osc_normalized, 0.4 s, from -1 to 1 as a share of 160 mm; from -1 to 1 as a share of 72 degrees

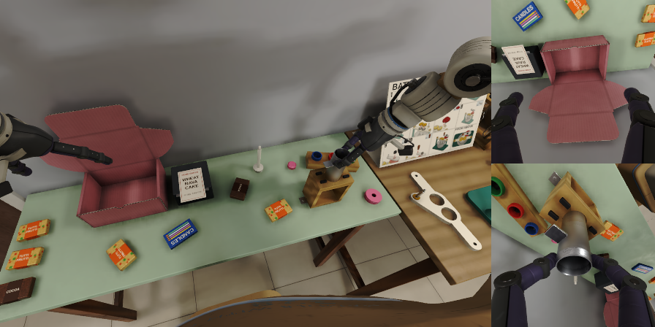R 399 -368 215, 26 27 -93, -68 73 2, 36, tips 0 -26 145, 0 27 146. L 438 249 333, 34 -3 -94, 8 100 0, 126, tips 0 75 146, 0 -74 147. Base. Camera 89 -20 691, 59 -16 -80, -26 -97 0

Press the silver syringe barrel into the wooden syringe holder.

[0.000, 0.005, -0.240, 0.000, 0.000, 0.000, 0.66, 0.000, 0.000, 0.000, 0.000, 0.000, 0.000, -0.003, 0.000, 0.001, 0.000, 0.000, 0.000, -1.00, 0.000, 0.000, 0.000, 0.000, 0.000, 0.000, 0.000, 0.000, 0.000]
